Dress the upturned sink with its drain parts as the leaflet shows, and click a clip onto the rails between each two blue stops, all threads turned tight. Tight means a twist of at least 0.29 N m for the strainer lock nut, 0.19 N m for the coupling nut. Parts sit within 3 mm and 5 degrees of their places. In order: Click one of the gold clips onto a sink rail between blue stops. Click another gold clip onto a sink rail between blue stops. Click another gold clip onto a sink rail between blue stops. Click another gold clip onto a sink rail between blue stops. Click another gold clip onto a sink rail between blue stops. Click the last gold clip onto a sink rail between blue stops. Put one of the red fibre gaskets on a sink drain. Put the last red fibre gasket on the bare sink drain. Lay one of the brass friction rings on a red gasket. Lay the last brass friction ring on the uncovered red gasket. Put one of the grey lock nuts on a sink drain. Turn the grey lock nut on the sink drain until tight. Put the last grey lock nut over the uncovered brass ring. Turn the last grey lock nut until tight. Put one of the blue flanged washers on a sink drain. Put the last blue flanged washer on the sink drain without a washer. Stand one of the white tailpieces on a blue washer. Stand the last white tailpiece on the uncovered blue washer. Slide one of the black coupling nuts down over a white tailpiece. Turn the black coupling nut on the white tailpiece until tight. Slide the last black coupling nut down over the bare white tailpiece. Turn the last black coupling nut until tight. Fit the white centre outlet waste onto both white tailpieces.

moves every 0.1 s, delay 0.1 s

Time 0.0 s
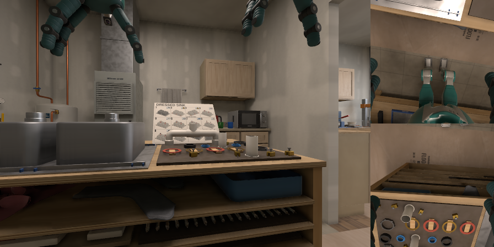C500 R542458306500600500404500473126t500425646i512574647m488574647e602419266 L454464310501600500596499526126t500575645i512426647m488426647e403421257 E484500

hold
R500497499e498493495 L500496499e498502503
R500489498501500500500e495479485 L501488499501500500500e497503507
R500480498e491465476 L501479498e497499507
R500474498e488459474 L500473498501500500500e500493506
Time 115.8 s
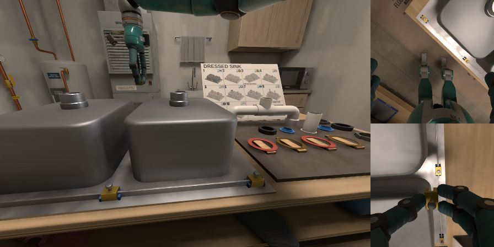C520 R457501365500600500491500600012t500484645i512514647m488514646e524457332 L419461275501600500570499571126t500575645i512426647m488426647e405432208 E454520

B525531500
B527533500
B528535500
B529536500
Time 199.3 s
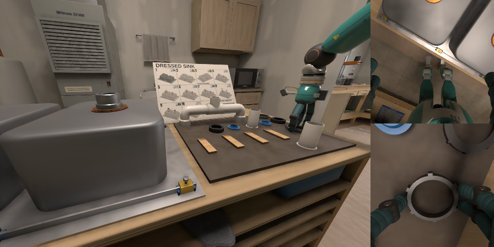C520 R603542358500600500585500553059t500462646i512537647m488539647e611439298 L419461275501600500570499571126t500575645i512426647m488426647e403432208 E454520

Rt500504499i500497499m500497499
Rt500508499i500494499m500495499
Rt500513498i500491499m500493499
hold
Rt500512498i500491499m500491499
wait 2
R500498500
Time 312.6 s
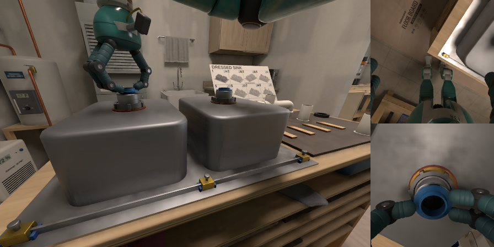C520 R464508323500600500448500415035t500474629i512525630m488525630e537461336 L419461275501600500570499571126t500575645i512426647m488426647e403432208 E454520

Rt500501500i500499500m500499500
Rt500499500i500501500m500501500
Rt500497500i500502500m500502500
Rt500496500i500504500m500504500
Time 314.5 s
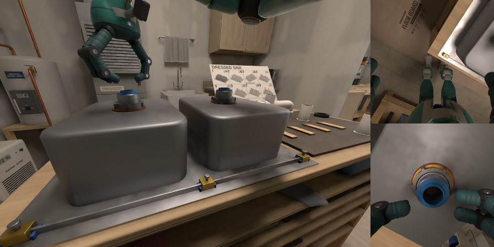C520 R464502323500600500448500415047t500467629i512532630m488532630e536458335 L419461275501600500570499571126t500575645i512426647m488426647e403432208 E454520

R500500500
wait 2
Rt500495506i500505506m500505506
Rt500484514i500518514m500518514
Rt500470516i500532516m500533516
Rt500467511i500535510m500535510
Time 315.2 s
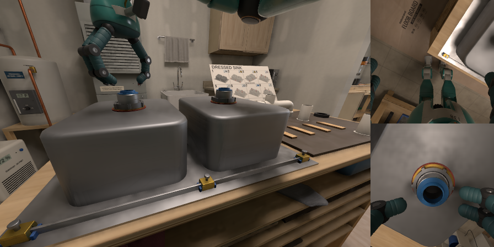C520 R464502323500600500448500415068t500458639i512543640m488543640e536458335 L419461275501600500570499571126t500575645i512426647m488426647e403432208 E454520

Rt500475503
Rt500485499i500512499m500511499
Ri500504500
Ri500501500m500501500
R501499500t500504500i500495500m500495500
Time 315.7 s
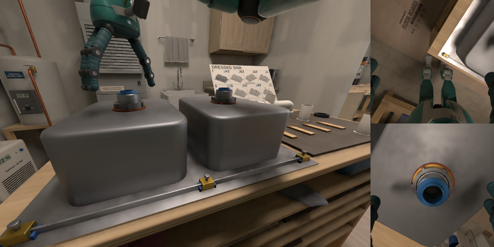C520 R464502323500600500448500415126t500425645i512574646m488573646e536458335 L419461275501600500570499571126t500575645i512426647m488426647e403432208 E454520

R504497502t500513500i500488500m500487500
R510494504i500488500
R520493508t500510500i500489500m500489500e521492502
R531493513t500507500i500489500m500488500
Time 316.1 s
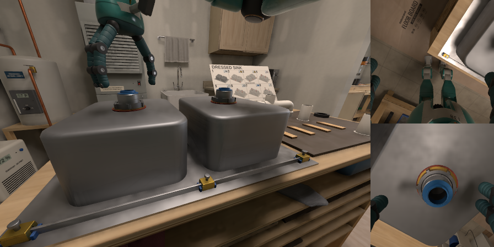C520 R467500324500600500448500414108t500437646i512562647m488561647e538457335 L419461275501600500570499571126t500575645i512426647m488426647e403432208 E454520

R544494517t500505500i500489500m500488500
R553494520t500505500i500489500m500488500
R559497521t500506500i500489500m500488500
R560499520t500507500i500489500m500488500
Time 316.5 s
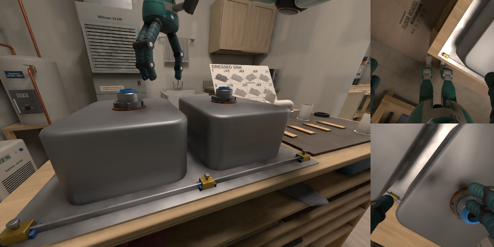C520 R488497332500600500448500415088t500444646i512550647m488548647e557454335 L419460275501600500570499571126t500575645i512426647m488426647e403431208 E454520

R561500519t500508500i500488500m500488500
R562501519500500499500t500509500i500488500m500489500
R562501518t500509500i500495500m500495500
R562501517t500509500i500495500m500496500
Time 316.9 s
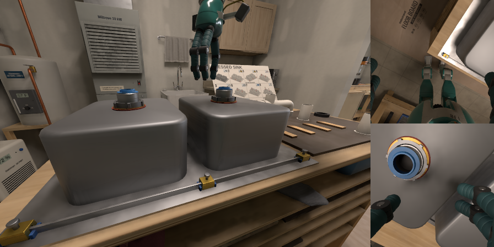C520 R515497340500600500448500415065t500453646i512536647m488535647e584449326 L419460275501600500570499571126t500575645i512426647m488426647e403431208 E454520

R562502515t500509500i500496500
R562504514t500500499i500498500m500499500
R562506513t500512498i500488498m500489498e530484460
R563507512t500504500i500499500m500499500
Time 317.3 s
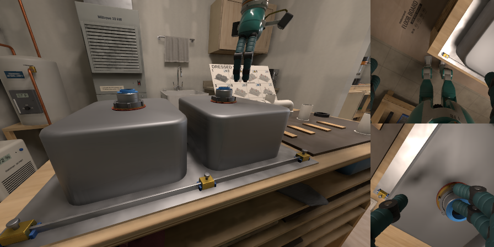C520 R543498346499600500448499415056t500460646i512533647m488533647e603439307 L419460275501600500570499571126t500575645i512426647m488426647e403431208 E454520

R563508511t500505500
R563509510t500501501
R562508509t500501500i500502500e512495472
R563508508e510498476
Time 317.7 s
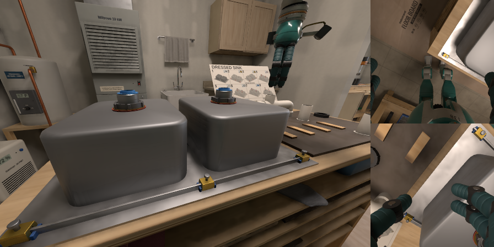C520 R571502351499600499448499415048t500466645i512531647m488531647e612434291 L419461275501600500570499571126t500575645i512426647m488426647e403432208 E454520

R563509507e508499480
R564508505e507500484
R564509504e507502488
R563510503e506504492
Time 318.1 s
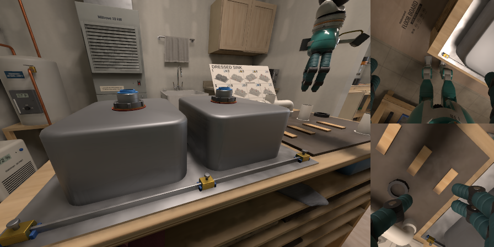C520 R600506353499600500448499415048t500467645i512532647m488531647e616434282 L419460275501600500570499571126t500575645i512426647m488426647e403431208 E454520

R563510502e505506496
R564511501e504508499
R564511500e503510503
R562512499e503513507
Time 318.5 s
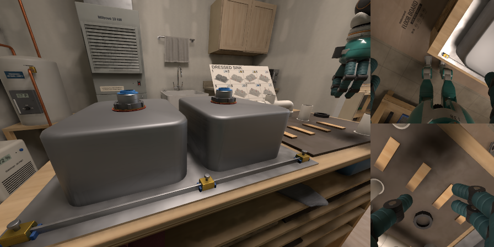C520 R628511353499600499448499415048t500467645i512532647m488531647e619437280 L419461275501600500570499571126t500575645i512426647m488426647e403432208 E454520

R558515498e502515511
R551517498e501517513
R540517498
R529516498
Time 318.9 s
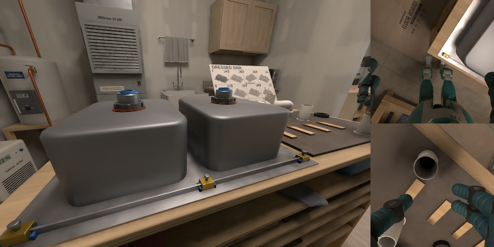C520 R652518351499600499448499415048t500467645i512532647m488531647e620444285 L419461275501600500570499571126t500575645i512426647m488426647e403432208 E454520

R516513499
R506510500
R502505500
hold
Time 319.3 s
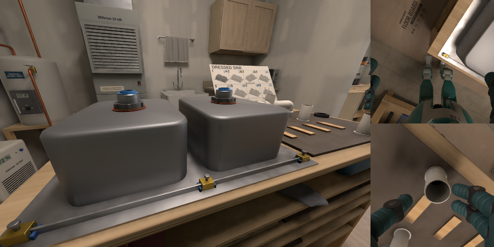C520 R658523351499600499448499414048t500467645i512532647m488531647e619449289 L419461275501600500570499571126t500575645i512426647m488426647e403432208 E454520

R500500500
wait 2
R499502499
R499505498
R499510497
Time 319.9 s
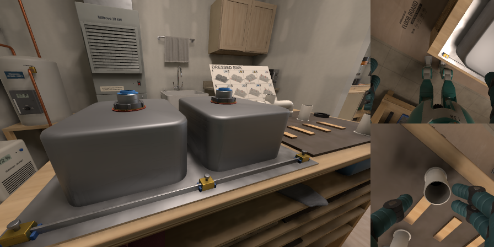C520 R658524350500600500448500415048t500467645i512532647m488531647e619449289 L419461275501600500570499571126t500575645i512426647m488426647e403432208 E454520

R498514497
R499514498
R499512499
R499509500
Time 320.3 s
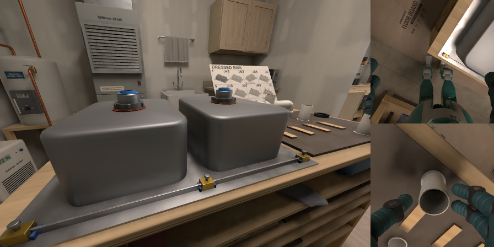C520 R658530349500600499448499415048t500467645i512532647m488531647e620450289 L419461275501600500570499571126t500575645i512426647m488426647e403432208 E454520

R500505500
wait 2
Rt500504500i500496500m500496500
Rt500505500i500495500m500495500
Ri500495500m500495500
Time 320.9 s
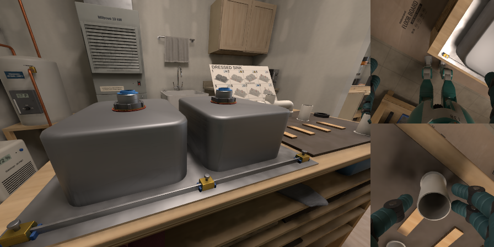C520 R658531349500600500448499415045t500468645i512530647m488530647e620451289 L419461275501600500570499571126t500575645i512426647m488426647e403432208 E454520

Rt500505500i500495500m500495500
Rt500505500i500495500m500495500
Rt500505500i500495500m500495500
Rt500505500i500495500m500495500
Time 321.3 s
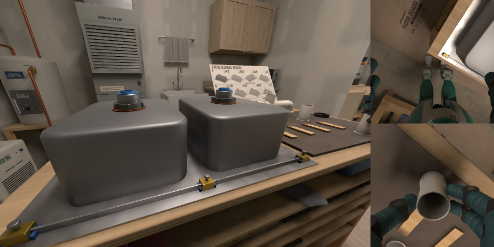C520 R658531349500600500448499415033t500474645i512525647m488524647e620451289 L419461275501600500570499571126t500575645i512426647m488426647e403432208 E454520

Rt500501500i500499500m500499500
Rt500504499i500497499m500497499
Rt500506498i500496499m500496499
Rt500507498i500495499m500495499
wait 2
R500499500
R499496500
R498492500
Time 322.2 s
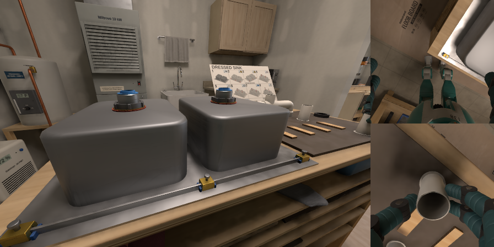C520 R658531349500600500448499415031t500475645i512523647m488523647e620451289 L419461275501600500570499571126t500575645i512426647m488426647e403432208 E454520

R495489500
R485486501
R475482502
R463480503e500484485
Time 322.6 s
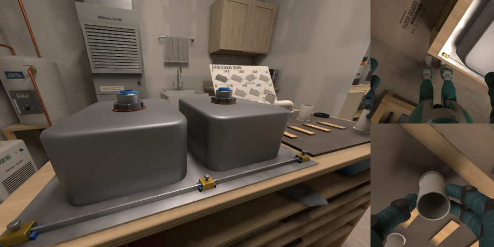C520 R654527350500600500448500415031t500475645i512523647m488523647e620447287 L419461275501600500570499571126t500575645i512426647m488426647e403432208 E454520

R453480504e499484485
R446479503500500500500e497483488
R442479502e496484491
R439480502e496487495
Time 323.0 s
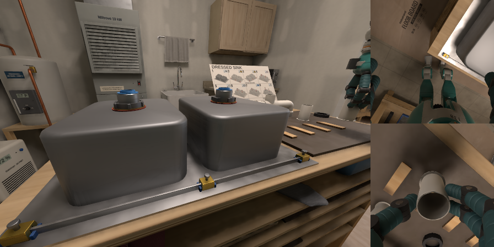C520 R635517351500600500448500415031t500475645i512523647m488523647e619439281 L419461275501600500570499571126t500575645i512426647m488426647e403432208 E454520

R439481501e496490499
R440481500e495492502
R440482499e494494506
R440482498e494496509
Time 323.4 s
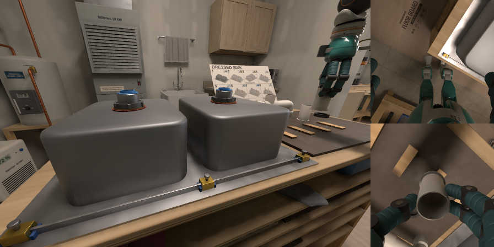C520 R608509352501600500448500415031t500475645i512523647m488523647e617434280 L419461275501600500570499571126t500575645i512426647m488426647e403432208 E454520

R440482497e494498513
R440482496e493500517
R440482495e492502521
R440483494e490504525
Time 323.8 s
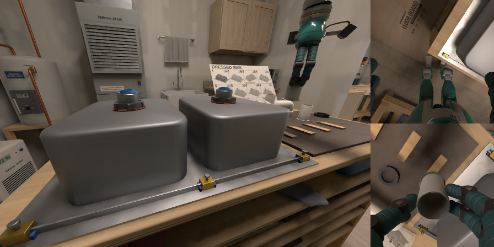C520 R581500352500600500448500415031t500475645i512523647m488523647e614433286 L419461275501600500570499571126t500575645i512426647m488426647e403431208 E454520

R440482493e487507529
R441482492
R441483492
R440483491
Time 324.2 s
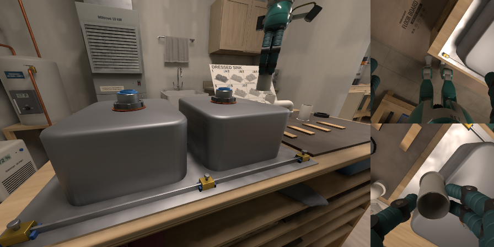C520 R554492349500600500448500415031t500475645i512523647m488523647e609436298 L419461275501600500570499571126t500575645i512426647m488426647e403432208 E454520

R440485489
R440488488
R440490487
R440492486e448519537
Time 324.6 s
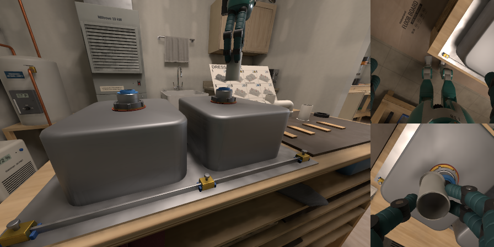C520 R528486344501600500448500415031t500475645i512523647m488523647e595444317 L419461275501600500570499571126t500575645i512426647m488426647e403432208 E454520

R439493485e444513531
R439494483e441507524
R439495482e443496515
R440494481e446485506
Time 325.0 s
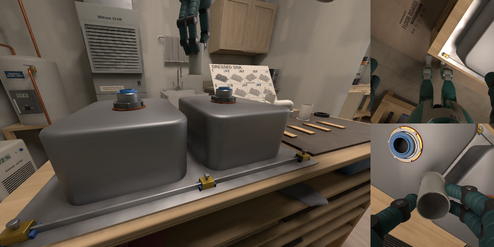C520 R501482338501600500448500415031t500475645i512523647m488523647e570450332 L419461275501600500570499571126t500575645i512426647m488426647e403431208 E454520

R441495480e446484501
R445498480e450485497
R451502482e455489495
R461503486
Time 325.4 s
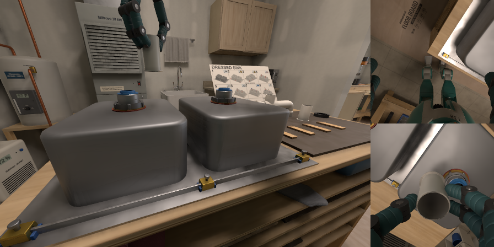C520 R475481330501600500448501415031t500475645i512523647m488523647e545444333 L419461275501600500570499571126t500575645i512426647m488426647e403432208 E454520

R472506490
R485507494
R494507498
R498504500500500501500
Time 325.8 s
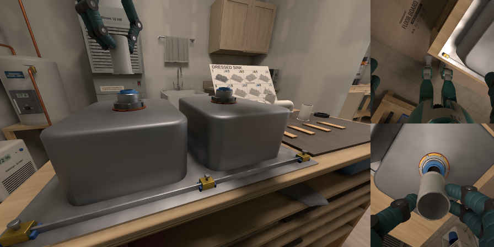C520 R462483325501600500448501415031t500475645i512523647m488523647e533443331 L419461275501600500570499571126t500575645i512426647m488426647e403432208 E454520

hold
R500500500
hold
hold
R502502499
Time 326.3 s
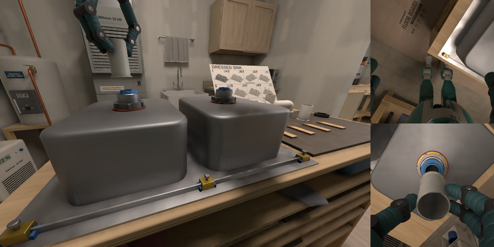C520 R461484325500600500448500415031t500475645i512523647m488523647e533444331 L419461275501600500570499571126t500575645i512426647m488426647e403432208 E454520

R503505498
R505510497
R506513496
R506513496
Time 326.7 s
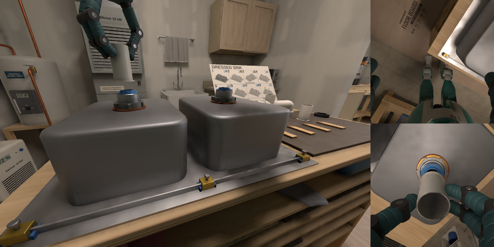C520 R463487324500600501448500415031t500475645i512523647m488523647e534444332 L419461275501600500570499571126t500575645i512426647m488426647e403432208 E454520

R504511498
R501509499
R500507499
R500504500
